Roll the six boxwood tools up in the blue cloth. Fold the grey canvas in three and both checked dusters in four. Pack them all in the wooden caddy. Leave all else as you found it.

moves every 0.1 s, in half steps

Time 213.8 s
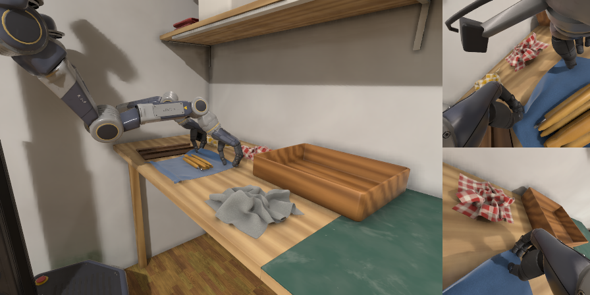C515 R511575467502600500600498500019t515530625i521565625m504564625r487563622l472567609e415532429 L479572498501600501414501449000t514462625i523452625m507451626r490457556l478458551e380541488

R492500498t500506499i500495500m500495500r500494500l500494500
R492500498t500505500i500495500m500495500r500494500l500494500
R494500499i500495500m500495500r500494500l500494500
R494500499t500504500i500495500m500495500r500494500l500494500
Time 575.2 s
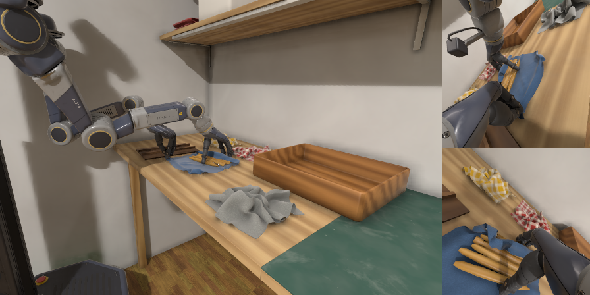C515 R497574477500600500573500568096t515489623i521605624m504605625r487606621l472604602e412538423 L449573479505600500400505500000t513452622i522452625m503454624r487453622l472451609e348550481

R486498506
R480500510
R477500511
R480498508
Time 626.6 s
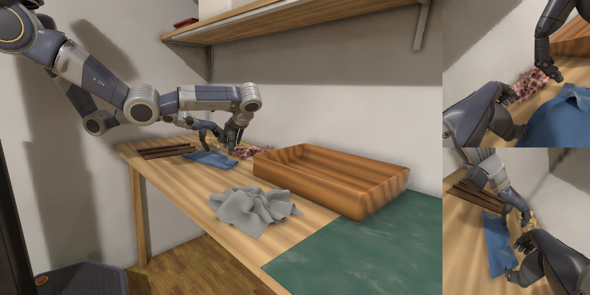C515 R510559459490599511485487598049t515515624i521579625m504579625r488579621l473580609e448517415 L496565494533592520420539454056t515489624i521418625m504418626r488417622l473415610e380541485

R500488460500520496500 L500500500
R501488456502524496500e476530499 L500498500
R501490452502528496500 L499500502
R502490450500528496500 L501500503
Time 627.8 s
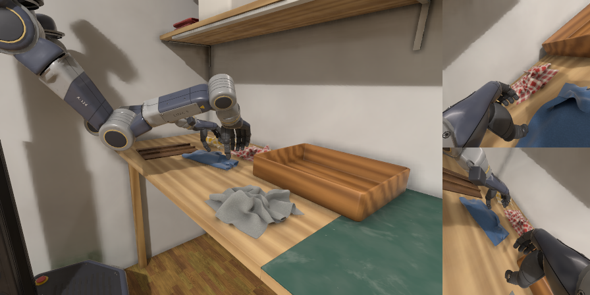C515 R512554434505599513532486594050t515514624i521579625m504579625r488579621l473581609e434533411 L497566494533593519420538454056t515489624i521418625m504418626r488417622l473415610e382540485

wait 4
L497498501
hold
L497498501
hold
hold
R495498488 L498492495500508500500
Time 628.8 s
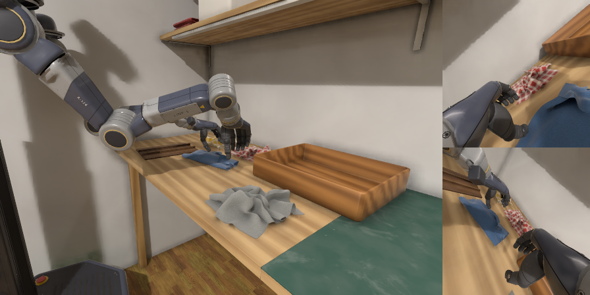C515 R512554434505599513532486594050t515514624i521579625m504579625r488579621l473581609e434533411 L497565494533593519420538454056t515489624i521418625m504418626r488417622l473415610e382540485

R493496477 L500486487501516498500
R493494470 L500482482502520496500
R493492468 L499480479502522496500
R493494472 L502484479502522496500
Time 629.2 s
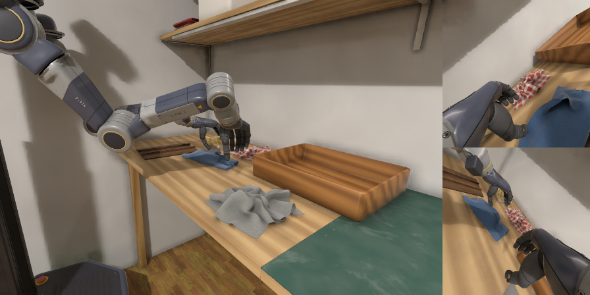C515 R511553428505599513532486594050t515514624i521579625m504579625r488579621l473581609e434534409 L498562490537592515415540466056t515489624i521418625m504418626r488417622l473415610e380541487

R496496480 L502488477501522498500
L503494475500522500500
R496498498 L504498473498524499500
L504502473498522499500
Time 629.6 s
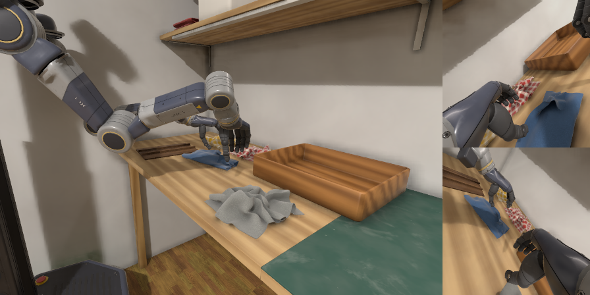C515 R511553425505599513532486594050t515514624i521579625m504579625r488579621l473581609e435534408 L499561484539592509410540482056t515489624i521418625m504418626r488417622l473415610e379541488

L503502470499522502500
L505502467501522503500
L504504469499522502500
L506506470499522502500
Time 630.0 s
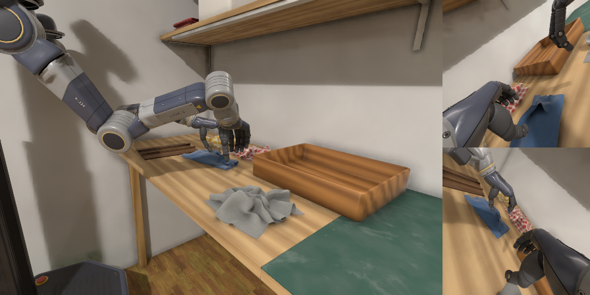C515 R511553425505599513532486594050t515514624i521579625m504579625r488579621l473581609e435534408 L500562477539592502408539497056t515489624i521418625m504418626r488417622l473415610e381540490

L507504472499520502500
L507506472499516502500
L507504477500514500500
L508504479500514500500
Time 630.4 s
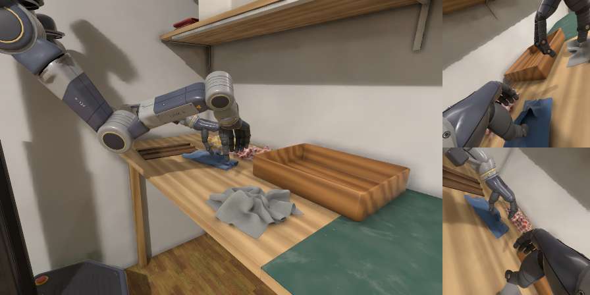C515 R511553425505599513532486594050t515514624i521579625m504579625r488579621l473581609e434534408 L502563471538593497408538509056t515489624i521418625m504418626r488417622l473415610e383538492

L509504486500512500500
L512504490500510500500
L511504492500508500500
L513502491
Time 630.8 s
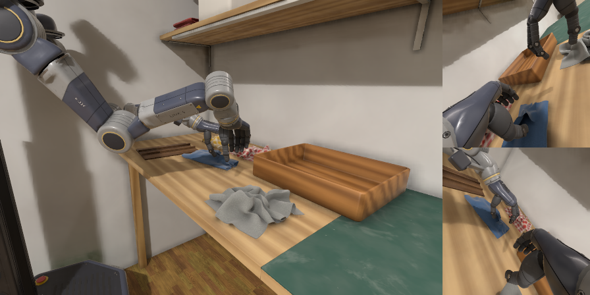C515 R511553425505599513532486594050t515514624i521579625m504579625r488579621l473581609e434534408 L505565468537593494409537516056t515489624i521418625m504418626r488417622l473415610e387536493

L513500491
L513498491
L512498493
L513500495
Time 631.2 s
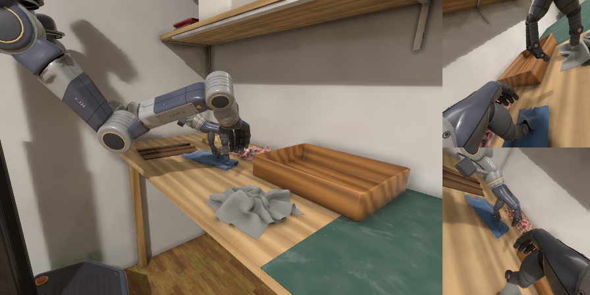C515 R511553425505599513532486594050t515514624i521579625m504579625r488579621l473581609e434534408 L509565466537593494409537517056t515489624i521418625m504418626r488417622l473415610e390533492

L515500496
L517500497499498502500
L519500498499496502500
L521502499501494503500
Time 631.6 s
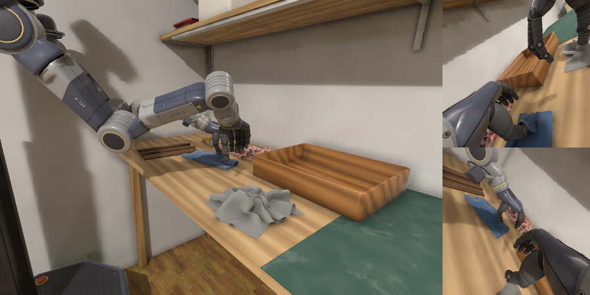C515 R511553425505599513532486594050t515514624i521579625m504579625r488579621l473581609e434534408 L512565466536593494408537516056t515489624i521418625m504418626r488417622l473415610e395530491

L520500501501492503500
L515500501501492503500
L511500501501494503500
hold
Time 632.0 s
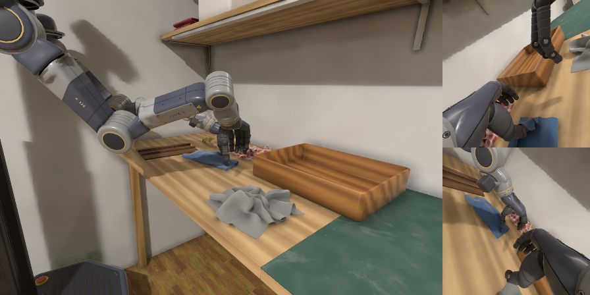C515 R511553425505599513532486594050t515514624i521579625m504579625r488579621l473581609e434534408 L517566466534594497407534511056t515489624i521418625m504418626r488417622l473415610e399526488

L500498500
hold
hold
hold
L502498501500498500500
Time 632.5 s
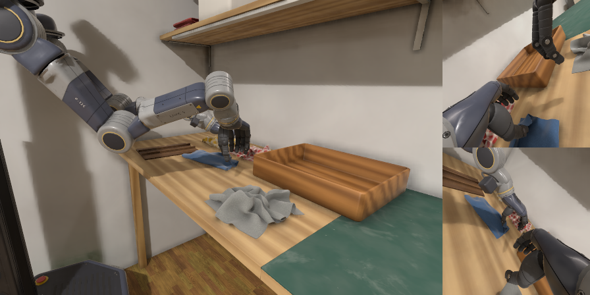C515 R511553425505599513532486594050t515514624i521579625m504579625r488579621l473581609e434534408 L518566466534594497406534510056t515489624i521418625m504418626r488417622l473415610e399526488

L508500502500496500500
L514500503500494500500
L516500503500492500500
L516500503499492497500
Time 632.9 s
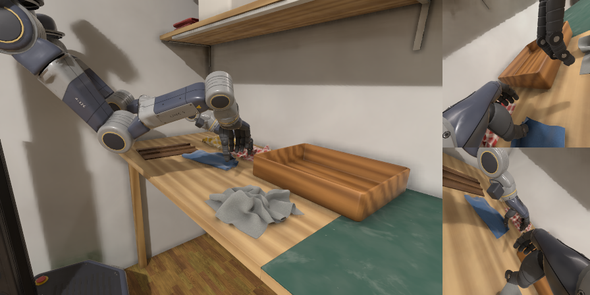C515 R511553425505599513532486594050t515514624i521579625m504579625r488579621l473581609e434534408 L521567466534594498406534505056t515489624i521418625m504418626r488417622l473415610e403523486

L515502505499494497500
L516502508500494500500
L518500509500492500500
L518500509500492500500
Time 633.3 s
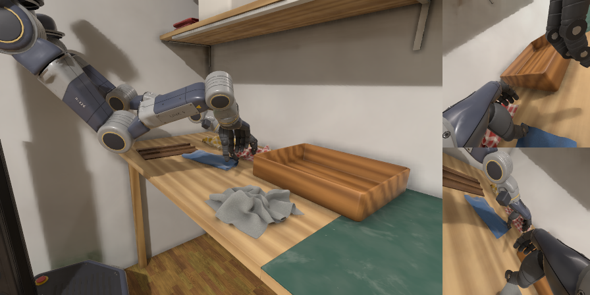C515 R511553425505599513532486594050t515514624i521579625m504579625r488579621l473581609e434534408 L525568468534594500406534501056t515489624i521418625m504418626r488417622l473415610e407517483

L517502511500494500500
L512500508501494498500
L505498507
hold
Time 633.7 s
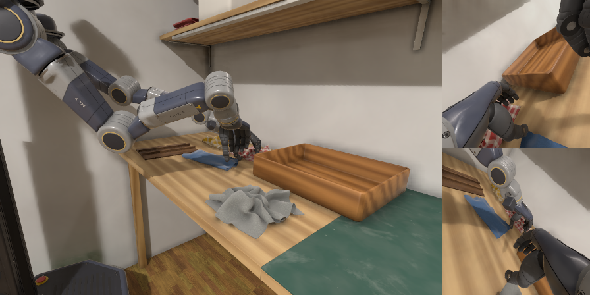C515 R511553425505599513532486594050t515514624i521579625m504579625r488579621l473581609e434534408 L529568470534594501406534497056t515489624i521418625m504418626r488417622l473415610e412509479

hold
hold
L496490503500498500500
L498484504499498502500
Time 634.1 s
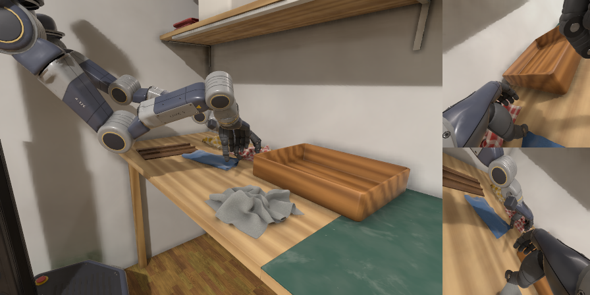C515 R511553425505599513532486594050t515514624i521579625m504579625r488579621l473581609e434534408 L530567470534594501406534497056t515489624i521418625m504418626r488417622l473415610e412509479

L498476504500496504500
L496474505
L495474506501496503500
L491480509500496504500t500502500i500498500m500498500r500498500l500498500
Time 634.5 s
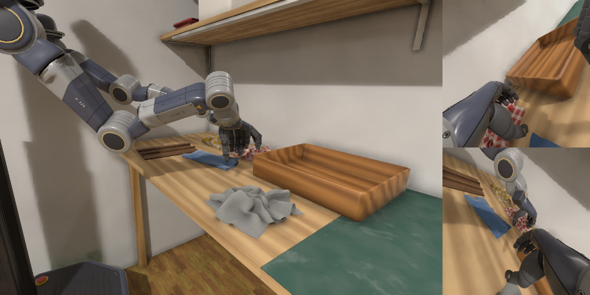C515 R511553425505599513532486594050t515514624i521579625m504579625r488579621l473581609e434534408 L530563471531595503405531494056t515489624i521418625m504418626r488417622l473415610e412508480

L487480509498496504500
L478486514498494504500i500498500
L464488523500492504500
L454486531499492506500
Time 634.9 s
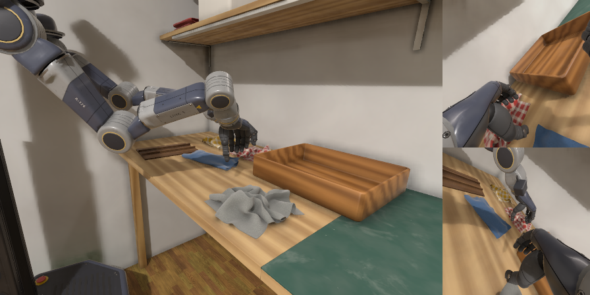C515 R511553425505599513532486594050t515514624i521579625m504579625r488579621l473581609e434534408 L524560475528596503405528489060t515491624i521416625m504416626r488415622l473413610e408515484

L442488536499492506500e463544540
L434490539499490506500e457546539
L427490545498490508500
L423490549498490508500
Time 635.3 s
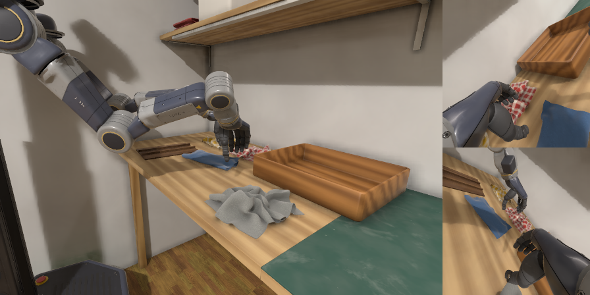C515 R511553425505599513532486594050t515514624i521579625m504579625r488579621l473581609e434534408 L512558483524597504404524483060t515491624i521416625m504416626r488415622l473413610e398526493

L418490549498488508500
L416492550499488511500
L417494553499488511500
L419494552498490508500
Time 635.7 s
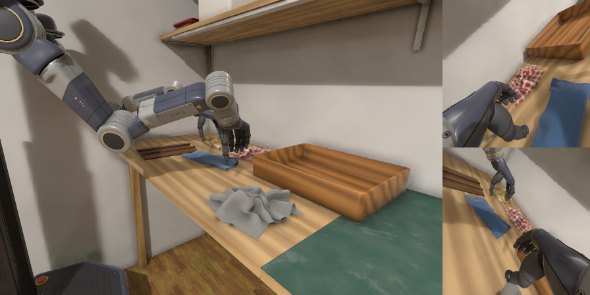C515 R511553425505599513532486594050t515514624i521579625m504579625r488579621l473581609e434534408 L494556494517598505405518474060t515491624i521416625m504416626r488415622l473413610e386535497

L421494548498490508500
L427494545498490508500
L434496539497492505500
L443496535497492505500
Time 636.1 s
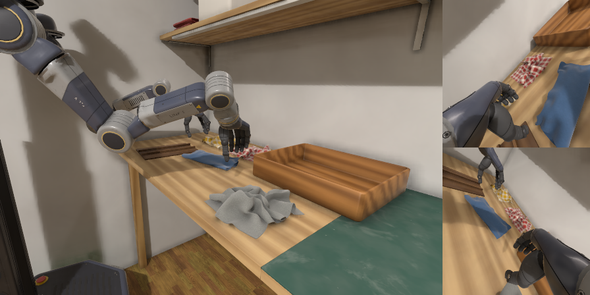C515 R511553425505599513532486594050t515514624i521579625m504579625r488579621l473581609e434534408 L478555504513599504407514467060t515491624i521416625m504416626r488415622l473413610e376541497

L453496528499494506500
L465496521500496504500
L481498511
hold
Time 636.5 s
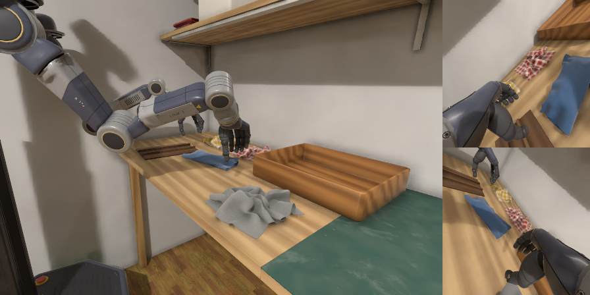C515 R511553425505599513532486594050t515514624i521579625m504579625r488579621l473581609e434534408 L470554508510599504408511463060t515491624i521416625m504416626r488415622l473413610e371543497

L497500501
hold
L499500497500498500500t500504500i500496500m500496500r500496500l500496499
L507500486500494500500t500512500i500488500m500488500r500488500l500490496
L514502471499490502500t500512500i500488500m500488500r500488500l500490496
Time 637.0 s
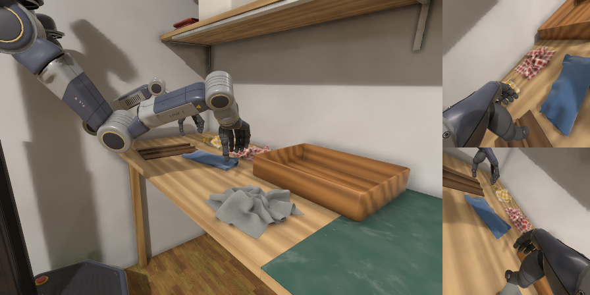C515 R511553425505599513532486594050t515514624i521579625m504579625r488579621l473581609e434534408 L471554507510599504408511461068t515495624i521411626m504411626r488411622l473409608e372543497

L520504463499488502500
L524506456500486500500
L525508452499482502500
L526508451499482502500
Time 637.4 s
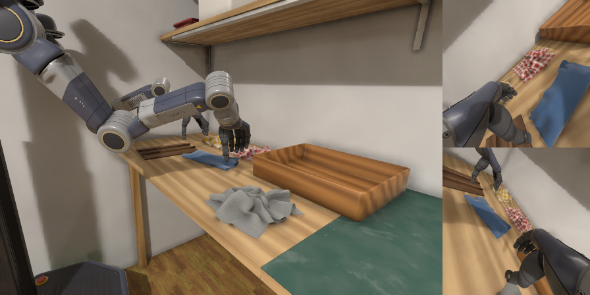C515 R511553425505599513532486594050t515514624i521579625m504579625r488579621l473581609e434534408 L475556499508600505412509453085t515503624i521403625m504403626r488403622l473403606e378540494

L527508449499482502500
L525508452499482502500
L525508459497482501500
L522508464497484501500t500504500i500496500m500496500r500496500l499497499
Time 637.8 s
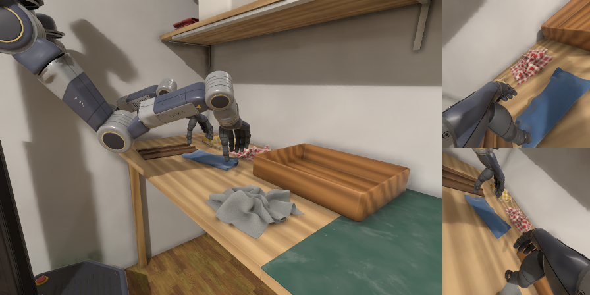C515 R511553425505599513532486594050t515514624i521579625m504579625r488579621l473581609e434534408 L482558488505600504421507440085t515503624i521403625m504403626r488403622l473402605e387536490

L520508468499486502500t500506500i500494500m500494500r500493500l499495498
L518510473498486504500m500494500
L519512476496486503500i500498500
L519512478497486501500
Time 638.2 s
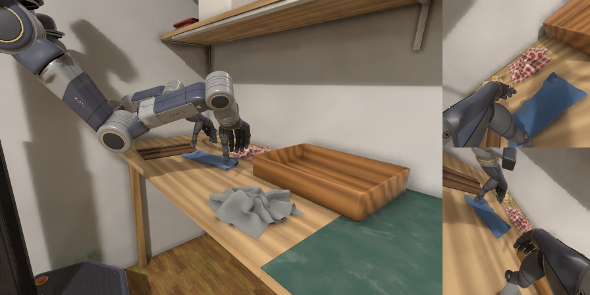C515 R511553425505599513532486594050t515514624i521579625m504579625r488579621l473581609e434534408 L487561481503600503428504431096t515509624i521397625m504397626r488396622l472398604e393532486

L519512480497486501500
L517512484496488503500
L512512490497492501500
L507514495498496499500
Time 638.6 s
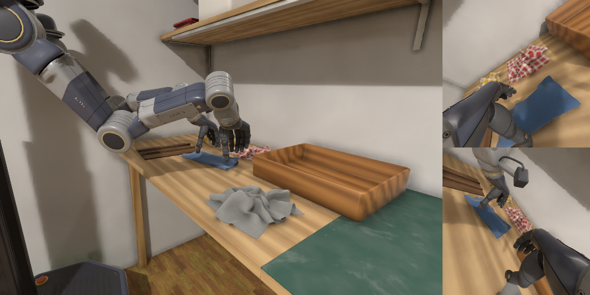C515 R511553425505599513532486594050t515514624i521579625m504579625r488579621l473581609e434534408 L491564478501600502434502425096t515509624i521397625m504397626r488396622l472398603e398527482

L502516496
L498516499
L497518501500500500500
L497520501
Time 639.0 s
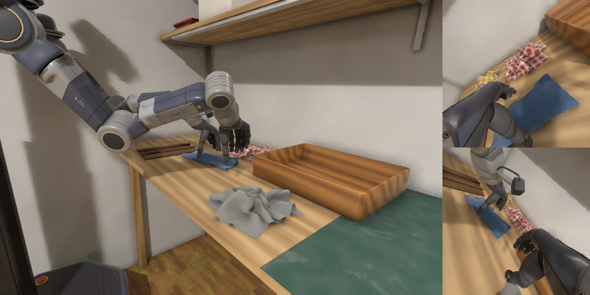C515 R511553425505599513532486594050t515514624i521579625m504579625r488579621l473581609e434534408 L491568477501600501435501424096t515509624i521397625m504397626r488396622l472398603e398528481

L497522501
L497522501
L497518501
L497516501
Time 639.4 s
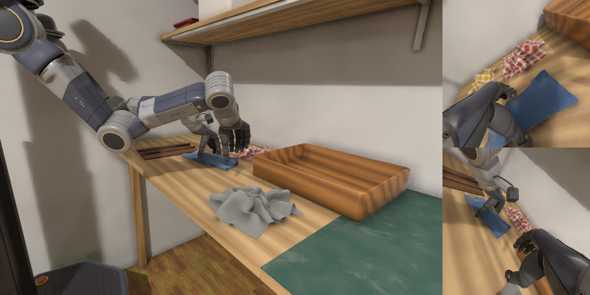C515 R511553425505599513532486594050t515514624i521579625m504579625r488579621l473581609e434534408 L491573477501600501435501424096t515509624i521397625m504397626r488396622l472398603e398528481

L497510501
L497506501
hold
hold
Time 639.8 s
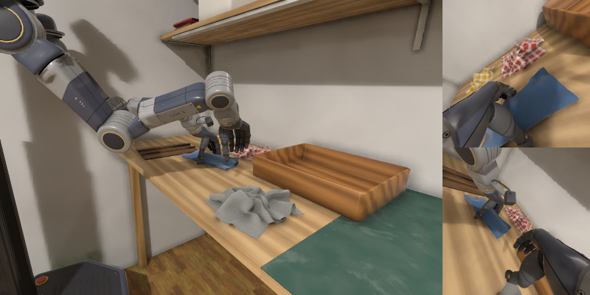C515 R511553425505599513532486594050t515514624i521579625m504579625r488579621l473581609e434534408 L491575477501600501435501424096t515509624i521397625m504397626r488396622l472398603e398528481

Lt500494500i500503500m500503499r500503500l501503502
Lt500493500i500509500m500510499r500510500
Lt500494500i500505500m500505500
Lt500496500i500504499m500506500r500504500l500502501
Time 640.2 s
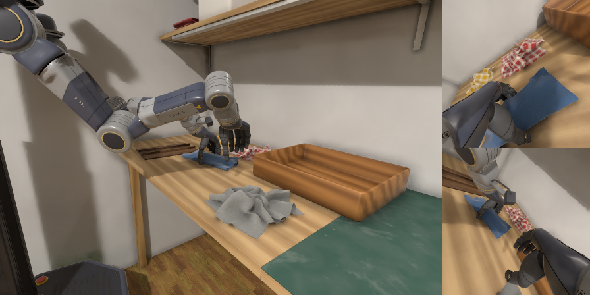C515 R511553425505599513532486594050t515514624i521579625m504579625r488579621l473581609e434534408 L491575477501600501435501424083t515502624i521404625m504404625r488405622l472401605e398528481

Lt500495500i500501500m500502500r500502500l500504502
Lt500491501i500504501m500503500
Lt500499500i500501500
L496500500
